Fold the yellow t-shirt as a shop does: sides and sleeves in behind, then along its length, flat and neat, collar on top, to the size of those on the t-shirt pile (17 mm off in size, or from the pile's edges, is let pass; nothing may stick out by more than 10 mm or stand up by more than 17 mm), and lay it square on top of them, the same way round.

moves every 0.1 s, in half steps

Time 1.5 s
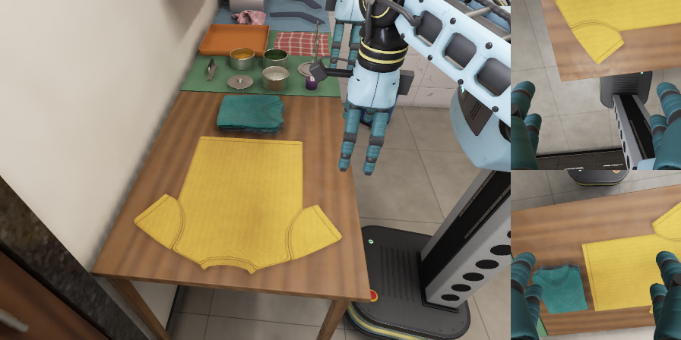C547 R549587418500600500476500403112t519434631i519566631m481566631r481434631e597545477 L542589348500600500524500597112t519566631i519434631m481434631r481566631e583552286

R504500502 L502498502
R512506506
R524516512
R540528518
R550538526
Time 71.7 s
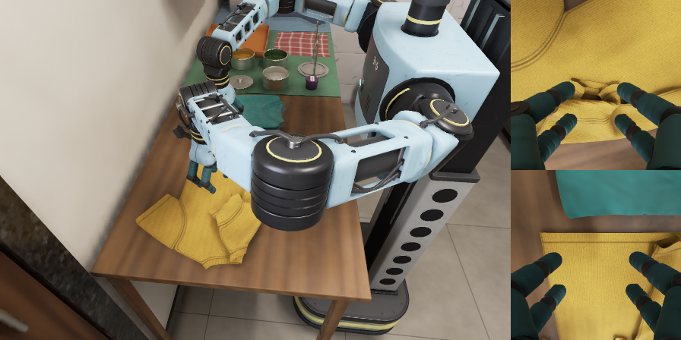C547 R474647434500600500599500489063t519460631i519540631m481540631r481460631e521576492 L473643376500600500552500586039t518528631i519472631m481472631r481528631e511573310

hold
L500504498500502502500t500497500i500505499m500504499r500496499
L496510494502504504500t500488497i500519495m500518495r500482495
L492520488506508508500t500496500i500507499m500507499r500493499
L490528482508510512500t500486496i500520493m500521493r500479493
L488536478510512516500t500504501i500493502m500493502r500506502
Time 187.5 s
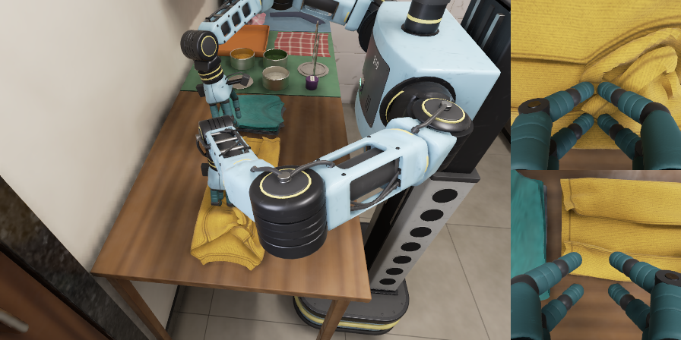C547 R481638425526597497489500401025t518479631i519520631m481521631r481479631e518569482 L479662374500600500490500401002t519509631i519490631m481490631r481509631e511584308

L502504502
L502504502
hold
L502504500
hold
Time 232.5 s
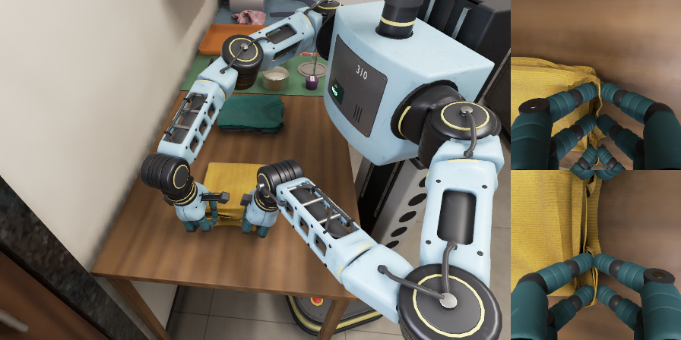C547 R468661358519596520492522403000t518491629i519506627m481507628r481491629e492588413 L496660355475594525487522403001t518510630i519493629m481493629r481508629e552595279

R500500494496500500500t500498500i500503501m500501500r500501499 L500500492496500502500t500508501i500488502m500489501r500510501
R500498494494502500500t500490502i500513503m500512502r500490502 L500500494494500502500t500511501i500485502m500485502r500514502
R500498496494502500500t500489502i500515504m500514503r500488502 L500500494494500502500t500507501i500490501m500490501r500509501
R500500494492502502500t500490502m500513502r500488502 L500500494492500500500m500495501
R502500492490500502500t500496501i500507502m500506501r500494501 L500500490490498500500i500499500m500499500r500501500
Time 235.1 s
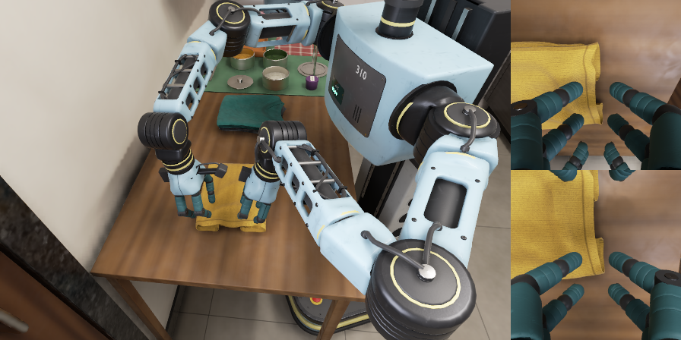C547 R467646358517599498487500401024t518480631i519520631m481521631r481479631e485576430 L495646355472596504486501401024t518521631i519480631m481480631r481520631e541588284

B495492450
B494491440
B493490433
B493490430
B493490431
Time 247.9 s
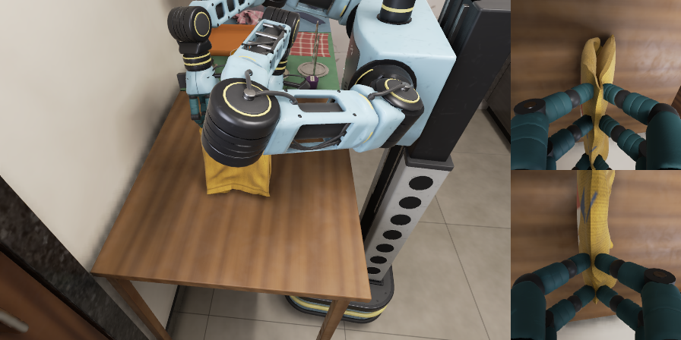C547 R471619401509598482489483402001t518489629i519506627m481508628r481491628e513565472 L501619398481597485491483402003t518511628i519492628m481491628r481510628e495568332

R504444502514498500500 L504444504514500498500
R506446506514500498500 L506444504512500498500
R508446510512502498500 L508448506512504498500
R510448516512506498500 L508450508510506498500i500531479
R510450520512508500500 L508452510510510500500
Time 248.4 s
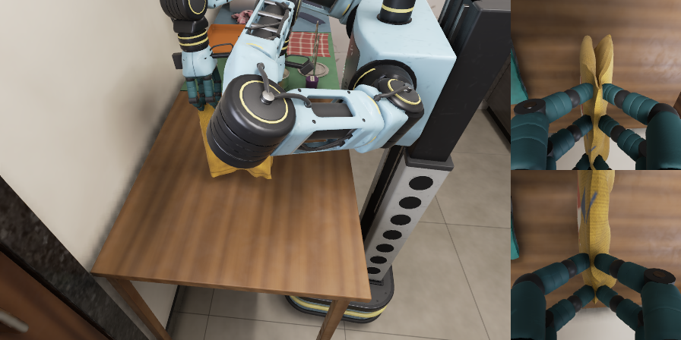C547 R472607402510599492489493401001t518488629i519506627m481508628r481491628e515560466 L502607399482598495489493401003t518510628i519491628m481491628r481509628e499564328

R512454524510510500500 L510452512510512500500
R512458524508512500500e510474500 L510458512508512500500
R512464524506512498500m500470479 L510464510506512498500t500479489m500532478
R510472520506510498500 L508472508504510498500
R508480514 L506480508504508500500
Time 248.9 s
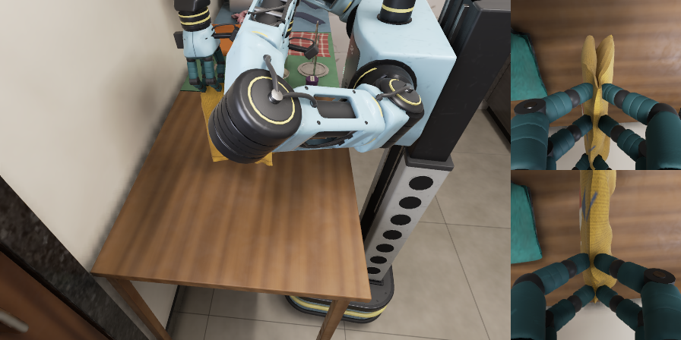C547 R474599407510599497480499402001t518488629i519506627m481507628r481491628e518555467 L504599401483599502481499402003t518510628i519491628m481491629r481509628e500562327

R506488508502504500500 L504488506502504500500r500468478
hold
hold
hold
hold
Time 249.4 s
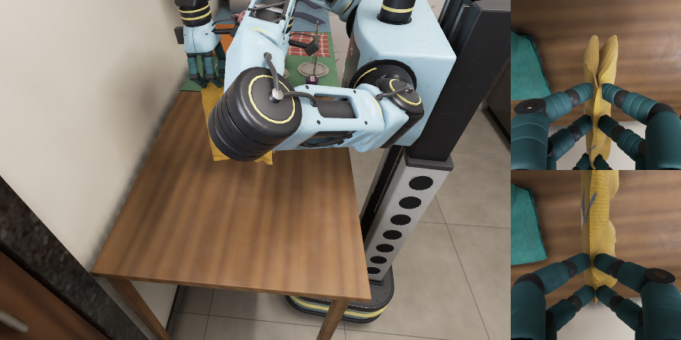C547 R475597408510599497479500402001t518488629i519506627m481507628r481491628e518554467 L504597401483598504479500402003t518510628i519491628m481491629r481509628e500562327

hold
hold
L504500502
hold
hold
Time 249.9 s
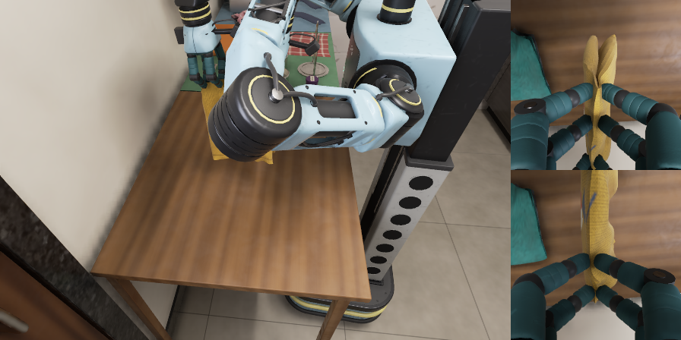C547 R475597408510599497479500402001t518488629i519506627m481507628r481491628e518554467 L504597401483598504479500402003t518510628i519491628m481491629r481509628e500562327

hold
hold
hold
hold
hold
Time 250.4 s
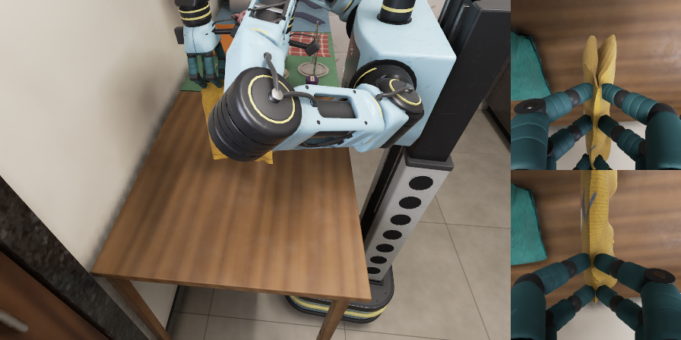C547 R475597408510599497479500402001t518488629i519506627m481507628r481491628e518554467 L504597401483599503479500402003t518510628i519491628m481491629r481509628e500562327

L504498504500502500500
R504498506500502500500
R506498510502504500500 L506498506500504500500
R510498514502506500500 L508498508500506500500
R512498518502508500500 L510498510502510500500
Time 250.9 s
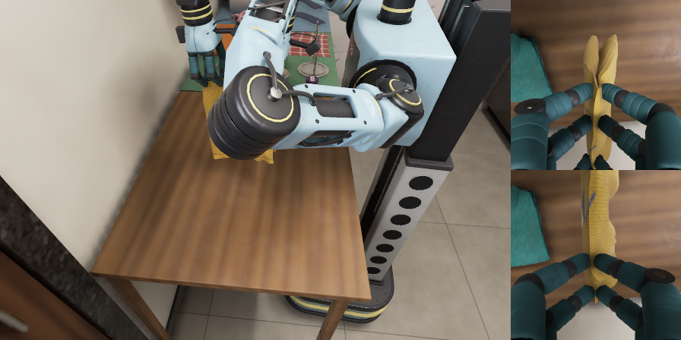C547 R475597409510599498476501403001t518488629i519506627m481507628r481491628e518554469 L505597402483599504477500403003t519510628i519491628m481491629r481509628e500562328

R514498522500510500500 L512498510502512500500
R516498526500512500500 L514496512502512500500
R518496528502514500500 L514496514502514500500
R522496532502516498500 L516496516502516500500
R524496536502516498500e508486538 L518498518502518498500
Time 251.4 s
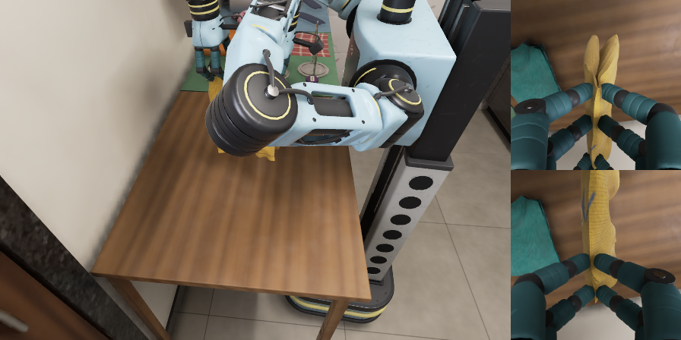C547 R479597415510599498467501406001t518488629i519506627m481507628r481491628e519552476 L507597405484598507467502406003t519510628i519491628m481491629r481509628e499562329

R526496540502518498500e512484542 L518498520502520498500
R528496542504520498500 L518498522502522498500i500532478
R530498546504522498500 L520498524504522500500
R532498548504524498500 L520498524504524498500
R534498550504524498500 L522498526504526498500e494498514
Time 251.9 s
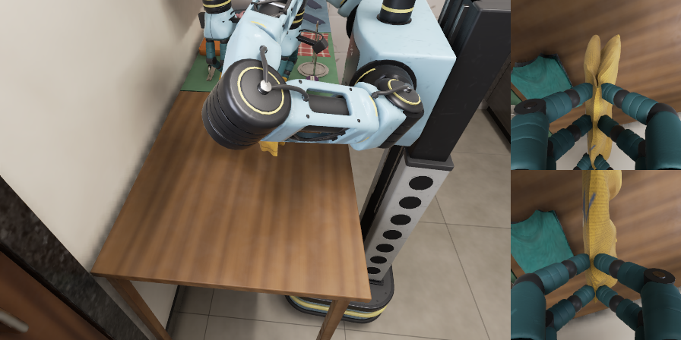C547 R485597424511599498452504412001t518488629i519506627m481507628r481491628e522549487 L511597410487598512452504413003t519510628i519491628m481491629r481509628e497562333

R536496550504526496500 L522496526504528498500
R538496552504526496500 L522496528504528498500
R540498554504528496500 L524498530504528498500m500533477
R542498556504528496500e532488554 L524498530504530496500
R544498556504530496500 L524500532504530496500
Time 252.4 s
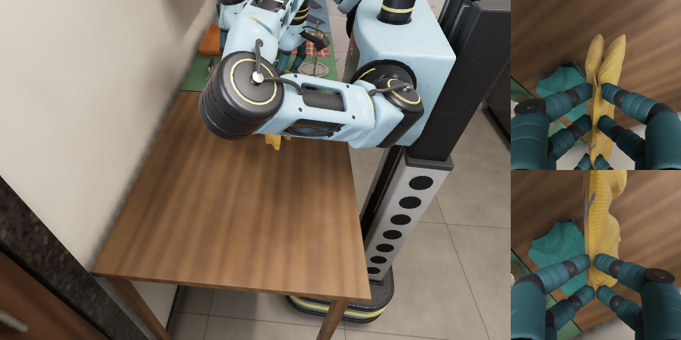C547 R493596436512599498435507424001t518489629i519505627m481507628r481491628e527546499 L515596416492598517434507425002t519510628i519491628m481490629r481509628e495562337

R546498556504530496500 L522500534504532496500
R546498558504532494500 L522500534504532496500
R548500558506532494500 L524500536504532496500
R548500558506532494500e542498552 L524500536504532496500
R550500558504532494500e546498550 L524500538504532496500
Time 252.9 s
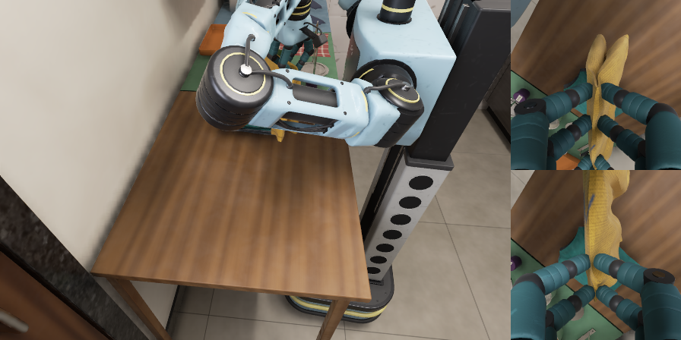C547 R503597448515599498419511442000t517489629i519505627m481507628r481491628e536545511 L520596424500598520418511443002t519510628i519491628m481490629r481508628e493563344

R552500558504532494500 L524500538504534494500
R552500556504532492500 L522500538504534494500
R552500554504530492500 L522502538504532494500
R552500554504530492500 L522502538504532494500
R552502552504530494500 L522502538504532494500
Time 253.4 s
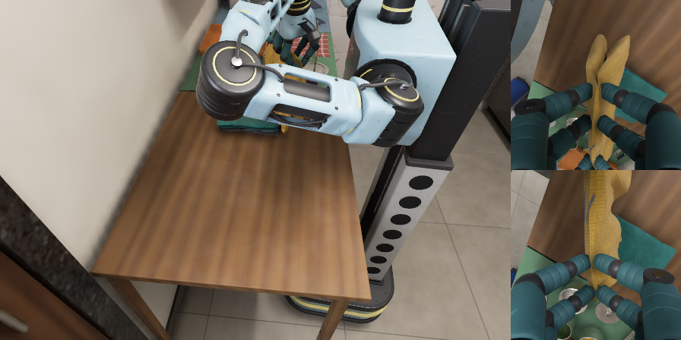C547 R514597460519598496409516463000t517489629i519505627m481507628r481492628e547547523 L525597433509597522408517465002t519510628i519491628m481490629r481508628e490566353

R550502550502530494500 L522502538504530494500
R550502548502530492500e554520540 L520502538504528494500
R548502544502528492500r500531478 L520502536502528496500
R546500540502526494500i500472480 L518502534502528496500
R544500538502524494500 L518502534502526496500e502504540
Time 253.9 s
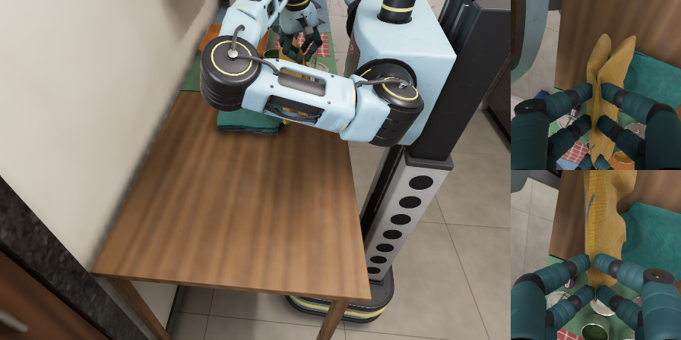C547 R524598471522597493403520483000t517489629i519505627m481507628r481492628e560552532 L529597441518596520403521486002t519510628i519491628m481490629r481508628e490568363

R542500536502524494500 L516502532502524494500
R538502532502522494500 L516502530502522496500
R534502530502520494500 L514502526502520496500
R530502524502516494500 L514502524502518496500
R528500520502514496500 L512502520500516496500
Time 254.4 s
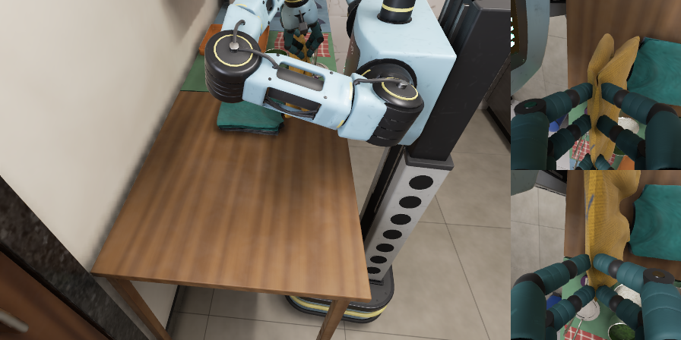C547 R532598478524597490403524498000t517489629i519505627m481507628r481492628e569560538 L532598448524595517403524501003t519510628i519491628m481490629r481508628e490570371

R524500516500512496500 L510502516500514498500
R520500514500512496500 L508502512502512498500
R514500510 L506500510502508498500
R510500506502506498500
hold
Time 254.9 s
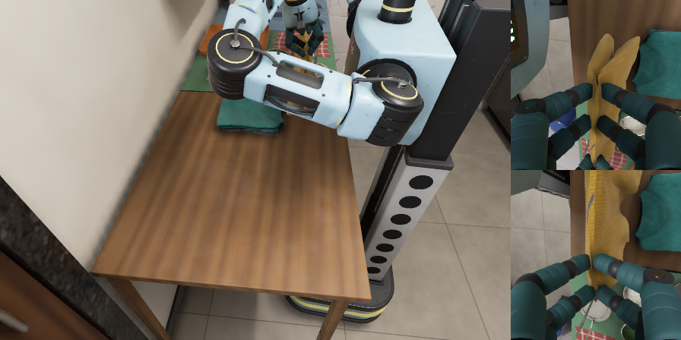C547 R535598481525596488403526505000t517489629i519505627m481507628r481492628e573564540 L533598451527595516404526508002t519510628i519491628m481490629r481508628e491571375

L502500498500502500500
hold
hold
L502498498
hold
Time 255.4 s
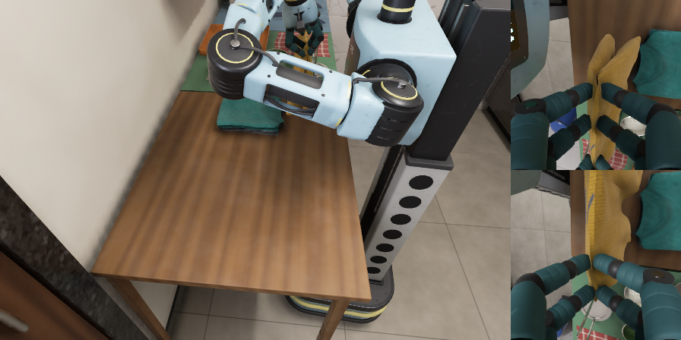C547 R535598481525596488404526505000t517489629i519505627m481507628r481492628e573564540 L533598451527595515404526509002t519510628i519491628m481490629r481508628e491571376

hold
R502498496 L502498496
R502498494 L502498494
hold
L500498494
hold
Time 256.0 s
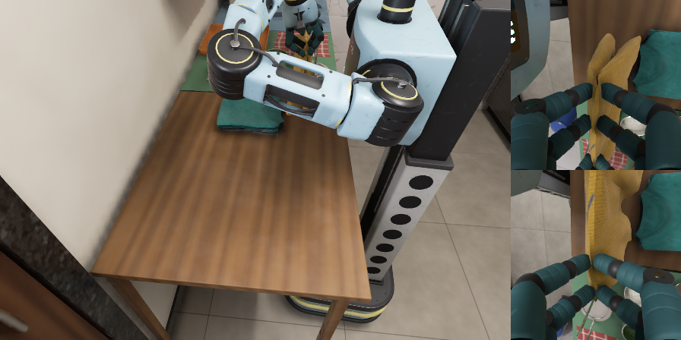C547 R535598480525596488404526505000t517489629i519505627m481507628r481492628e573564540 L533598450527595515404526508002t519510628i519491628m481490629r481508628e491571375

hold
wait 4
R502500496 L504502496
R504504496 L506504496
R508508496500500498500 L508510496500500498500
R510514496500500496500 L510514496500500496500
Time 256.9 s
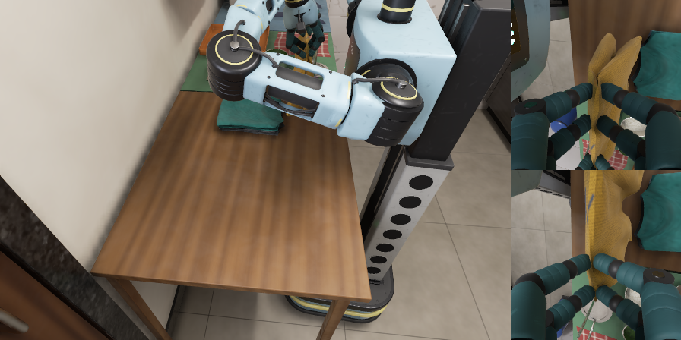C547 R536599480526596488404526505000t517489629i519505627m481507628r481492628e573564540 L534599450528595515404527508002t519510628i519491628m481490629r481508628e491571375

R512518496500500494500 L512518494500502496500
R512520494500500494500 L512520494500502494500
R512522494500500494500 L512522494
R512524494 L512524494500500494500
R508524496498500496500 L510526494
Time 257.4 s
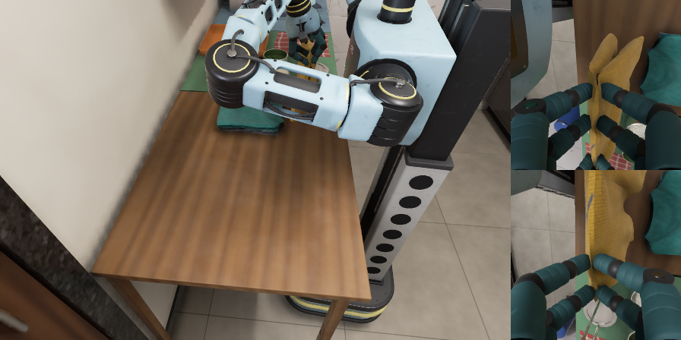C547 R538604479530595488405530505000t517489629i519505627m481507628r481492628e573566541 L536604450531594515405530509002t519510628i519491629m481490629r481508628e490575374

R506524496 L506526496500502496500
R502522496500500496500 L502524496e498510496
R500522496 L500522496
R498520498 L498520496500500498500
R496518498e500498500 L494518496
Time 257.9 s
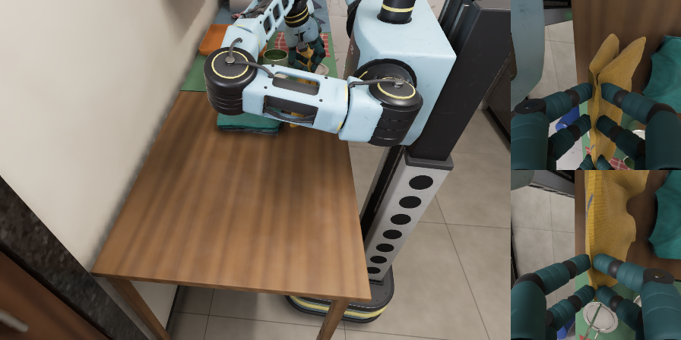C547 R538610479532594488406533505000t517489629i519505627m481507628r481492628e572568541 L536609449533593515406532509002t519510628i519491629m481490629r481508628e489578373

R492514498 L492514498
R490510498 L488512498
R486508500 L486508500
R484506500 L484506500
R480504500500500502500 L480502500
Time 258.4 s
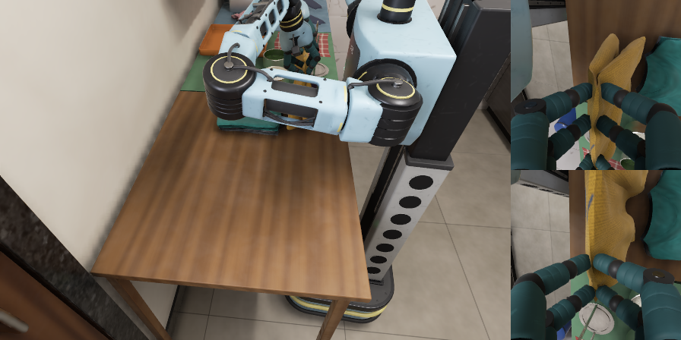C547 R535612480532594488406533505000t517489629i519505627m481507628r481492628e571567541 L533612450533593515406532509002t519510628i519491629m481490629r481508628e489579372

R478502500 L478502500502500502500
R474500500 L474500500
R470500500500500502500 L470502498500500504500
R466502500500500504500 L466502500
R462504502 L464504500
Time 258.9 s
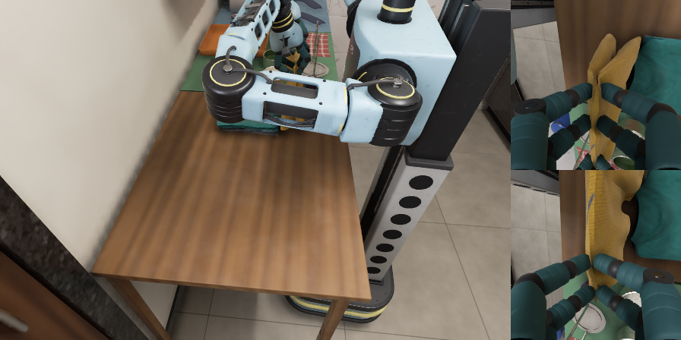C547 R528613480530594488405531504000t517489629i519505627m481507628r481492628e567565540 L526612450532594515405531509003t519510628i519491629m481490629r481508628e489580371

R460506502 L460506502
R458506502 L458508500502500502500
R458508500502500502500 L456508500502500504500
R460508500 L458510500e500496496
R462508500500500504500e478486488 L462508500
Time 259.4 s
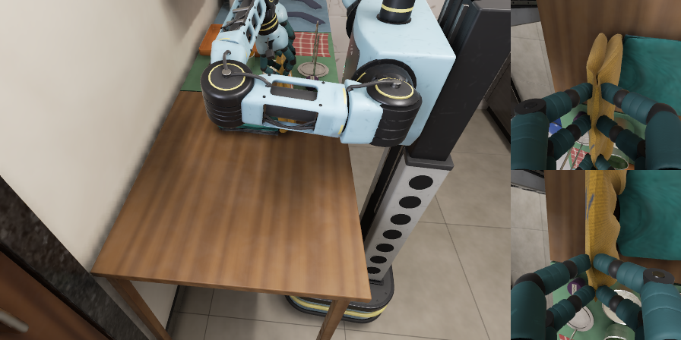C547 R519615481530595488405531504000t517489629i519505627m481507628r481492628e561563537 L517614451531594515405530509002t519510628i519491629m481490629r481508628e488581369

R468508502500500504500 L468508500
R476506502 L476506500
R484504500 L484504500
hold
L498500498
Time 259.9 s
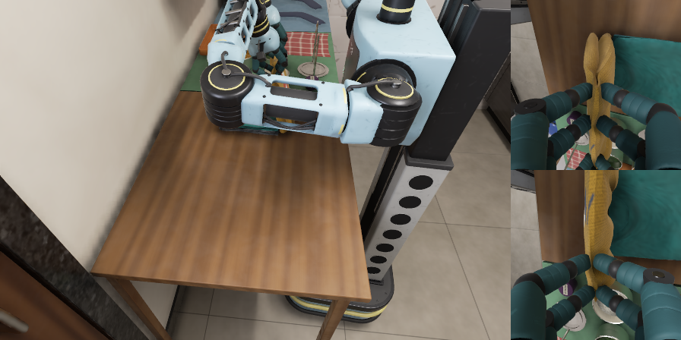C547 R514616481529595488404529504000t517489629i519505627m481507628r481492628e558561536 L512616451530594515405529509003t519510628i519491629m481490629r481508628e488581369

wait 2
R496502498 L498502498
R490504498 L492504498
R482510498500500498500 L482510498500500498500
R474514500500500496500 L472514500
R464520500500500496500 L464520500500502496500
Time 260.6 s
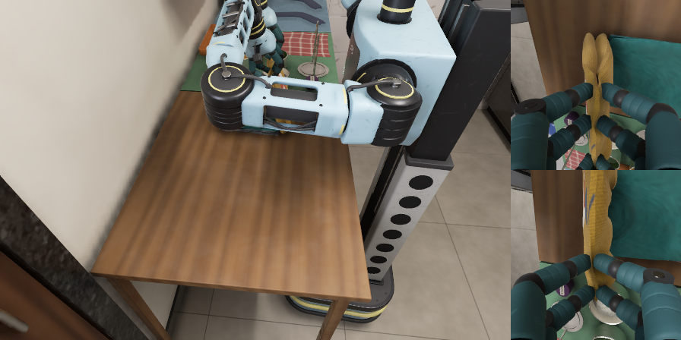C547 R511617481530595488405530504000t517489629i519505627m481507628r481492628e555561535 L509617452531594515405530508003t519510628i519491629m481490629r481508628e488582368

R458522500500500496500 L458524500500502496500
R454526502500500496500 L454528500500502494500
R452528502500500496500 L452528500500500494500
R452530502500500496500 L452528500500500494500
R454530500500500494500 L454530500500500496500
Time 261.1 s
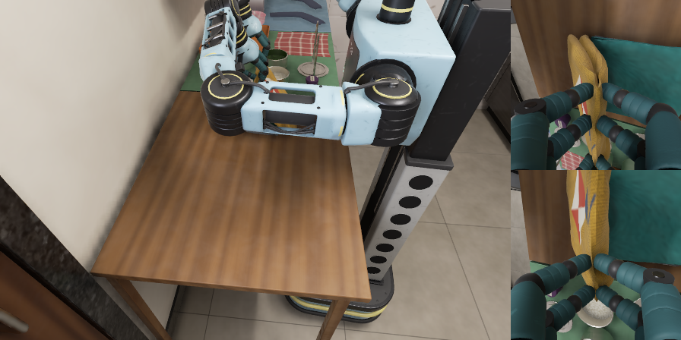C547 R501623482534593488406535504000t517489629i519505627m481507628r481492628e546562531 L499623452536592515407535509002t519510628i519491629m481490629r481507628e488586369

R456528500e454504472 L456530500500502496500
R460528500500500496500 L460528500500502496500
R466528500500500496500 L466528500500500496500
R468528500500500496500 L470528500500500496500
R470528500500500496500 L470528500500500496500
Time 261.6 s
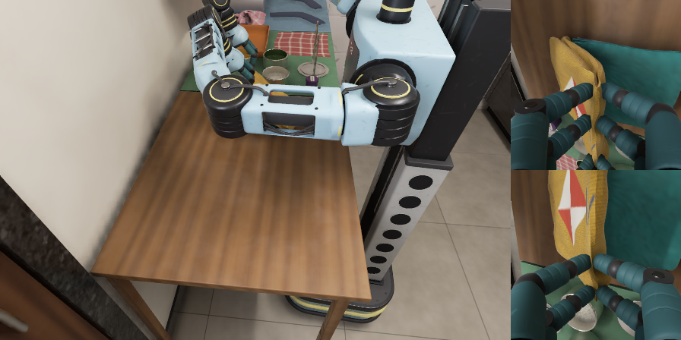C547 R492630483538592487408539504000t517489629i519505627m481507628r481492628e537564525 L490630453540591514408539509002t519510628i519491629m481490629r481507628e489590372

R472528500500500496500 L470530500500500496500
R472530500500500496500 L470532500500500496500
R470534500 L470532500502500496500
R468536500500500498500 L468536500502500496500
R466538500500500496500 L468538500500502496500m500534476
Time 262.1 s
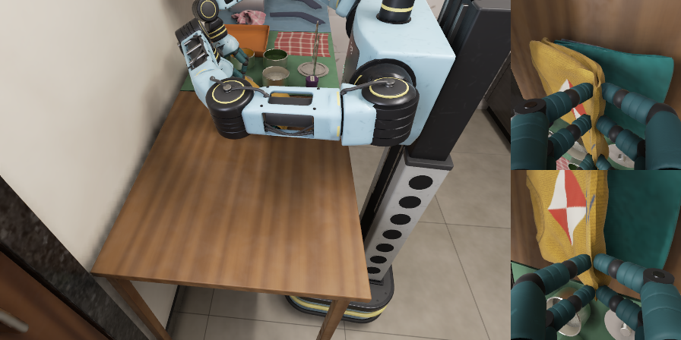C547 R485637483541590487409542503000t517489629i519505627m481507628r481492628e530568521 L483637453543589514410542509002t519510628i519491629m481490629r481507628e490593375

R466540500 L466540500
R466540500502500498500 L466540498500500498500
R470536500502500498500 L468536498500500498500
R474532500e468524466 L474532498
R480524500e478518474 L480524500
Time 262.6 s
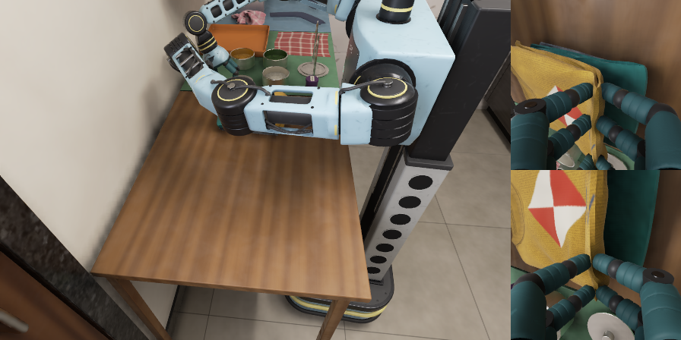C547 R478646484544589487411545503000t517489629i519504626m481507628r481492628e523574514 L475645454546588513411545510002t519510628i519491629m481490629r481507628e492596381

R486516500500500500500e484510478 L486516500502500500500
Re490510488 L494508498
R498502498
hold
hold
